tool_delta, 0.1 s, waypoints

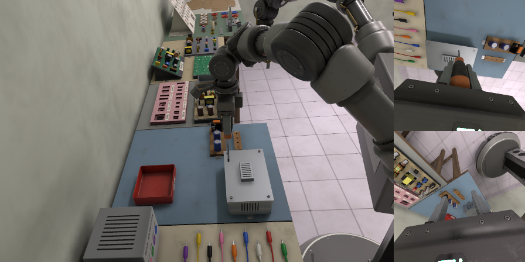R 205 549 1118, -13 94 -31, 92 0 -39, 55. L 39 544 713, 0 100 -1, 10 1 99, 29. Camera 782, -6 61 79, 100 10 0

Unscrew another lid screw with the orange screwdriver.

R500500500499499499500 L501523500500500557471
